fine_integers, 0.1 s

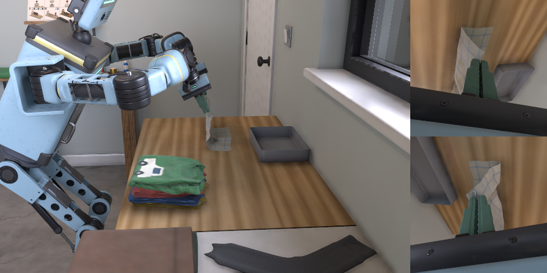R 587 -110 165, 41 11 -90, -91 -1 -42, 2. L 585 127 165, 41 -10 -90, 91 2 41, 2. Base. Camera 543 -1530 602, 3 93 -36, 100 -3 0
58709,-10997,16530,-19762,19051,-3189,207,58456,12663,16501,19469,19397,3182,186,0,0,0

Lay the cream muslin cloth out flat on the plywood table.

57006,-11143,14931,-19775,19073,-3189,422,56858,12708,14902,19488,19417,3204,182,-17,6,-3
